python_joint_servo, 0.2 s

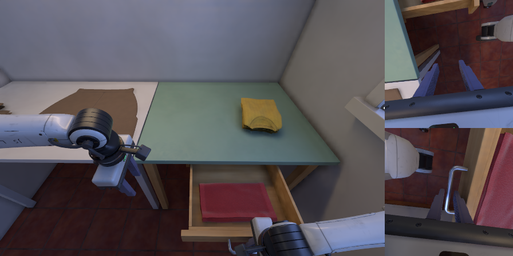R joints 61 49 -119 132 -143 70 6, 220 -187 725, 3 1 -100, 100 4 3, 24. L joints 90 55 -102 129 -100 80 -12, 353 202 902, 5 0 -100, -100 -5 -5, 52. Torso joints 389. Base. Head 3 45. Camera 151 4 1361, 71 4 -71, 5 -100 0
right.servo_j([1.068, 0.856, -2.073, 2.300, -2.494, 1.221, 0.100])
right.gripper.move(0.024)
left.servo_j([1.574, 0.958, -1.778, 2.258, -1.751, 1.396, -0.205])
left.gripper.move(0.052)
torso.move(0.389)
base.move(0.000, 0.000, 0.000)
head.move(0.052, 0.787)

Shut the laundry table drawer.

right.servo_j([1.037, 0.849, -2.081, 2.275, -2.542, 1.206, 0.111])
left.servo_j([1.574, 0.997, -1.780, 2.260, -1.751, 1.397, -0.240])
head.move(0.053, 0.788)
